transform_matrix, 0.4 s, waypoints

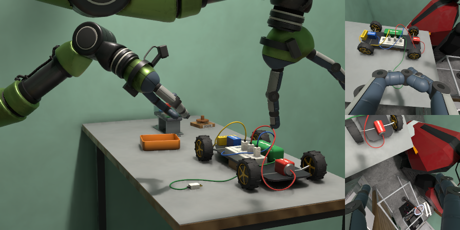R 810 -52 218, 45 8 -89, 89 -4 45, 126, tips 0 -75 146, 12 74 147, -12 74 147. L 588 129 172, 71 20 -67, 29 -96 2, 2, tips 0 17 145, 12 22 97, -12 -25 147. Camera 494 -894 359, 7 98 -19, 100 -8 0
right matrix: -0.003 0.892 0.451 0.810 0.996 -0.039 0.083 -0.052 0.092 0.450 -0.889 0.218; gripper: 0.126; thumb: 0.000 -0.075 0.146; index: 0.012 0.074 0.147; middle: -0.012 0.074 0.147
left matrix: 0.637 0.292 0.713 0.588 0.209 -0.956 0.204 0.129 0.742 0.019 -0.671 0.172; gripper: 0.002; thumb: 0.000 0.017 0.145; index: 0.012 0.022 0.097; middle: -0.012 -0.025 0.147

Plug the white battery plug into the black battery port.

right matrix: -0.003 0.892 0.451 0.810 0.996 -0.039 0.083 -0.052 0.092 0.450 -0.888 0.218
left matrix: 0.541 0.114 0.833 0.574 -0.120 -0.970 0.211 0.102 0.832 -0.215 -0.511 0.105; thumb: 0.000 0.018 0.146; index: 0.012 0.021 0.098
